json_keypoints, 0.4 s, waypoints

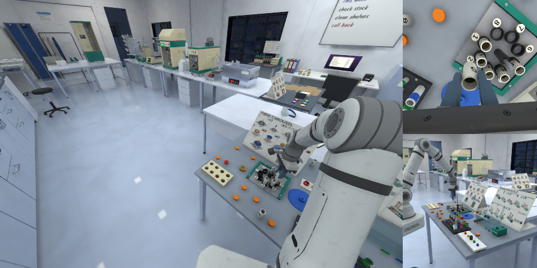R 538 -96 162, -1 0 -100, 98 19 -1, 23. Base. Camera 7 175 746, 77 22 -60, 28 -96 0
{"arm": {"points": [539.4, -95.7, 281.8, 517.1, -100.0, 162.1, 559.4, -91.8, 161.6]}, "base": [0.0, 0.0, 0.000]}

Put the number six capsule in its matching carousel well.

{"arm": {"points": [628.3, -80.3, 321.8, 609.6, -84.4, 202.0, 645.3, -76.0, 201.7]}, "base": [0.8, 0.0, 0.001]}
